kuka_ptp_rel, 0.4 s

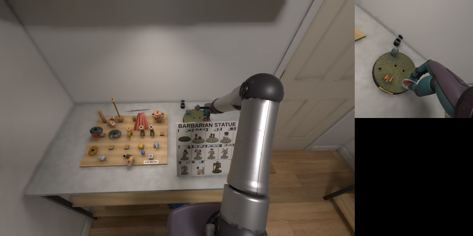R joints 15 54 11 87 -6 4 -6, 677 -51 93, 0 1 -100, 100 2 0, 0, tips 16 38 124, 24 54 125, 7 54 125, -10 43 56, -22 42 51. Torso joints 785. Base. Camera 22 151 828, 66 -2 -75, -3 -100 0

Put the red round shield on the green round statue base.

PTP_REL {A1 -0.01, A2 0.11, A3 -0.02, A4 -0.01, A5 0.00, A6 -0.11, A7 -0.01}
GRIP(0.4)
